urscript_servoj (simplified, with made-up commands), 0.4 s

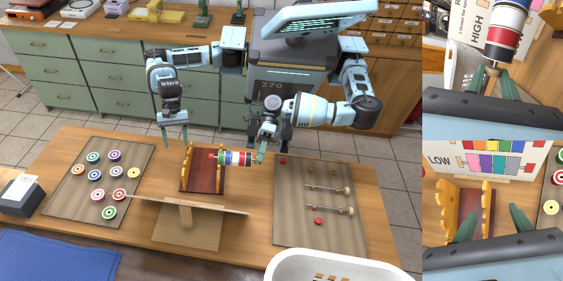R joints 103 78 -63 112 -96 73 14, 529 -402 189, 48 16 -86, 33 -94 1, 62. L joints 120 4 -94 102 -152 86 12, 573 -90 206, 88 -15 -46, -47 -7 -88, 30. Torso joints 385. Base. Camera 1203 -155 955, -68 -11 -73, -16 99 0
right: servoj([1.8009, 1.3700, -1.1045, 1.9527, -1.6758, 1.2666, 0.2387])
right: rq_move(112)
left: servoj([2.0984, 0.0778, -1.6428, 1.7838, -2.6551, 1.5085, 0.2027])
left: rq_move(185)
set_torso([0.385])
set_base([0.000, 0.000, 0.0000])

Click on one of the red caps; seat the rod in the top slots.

right: servoj([1.8015, 1.3702, -1.1042, 1.9552, -1.6766, 1.2674, 0.2410])
left: servoj([2.0979, 0.0809, -1.6419, 1.7888, -2.6583, 1.5090, 0.2069])
left: rq_move(254)
set_base([0.001, -0.059, 0.0031])
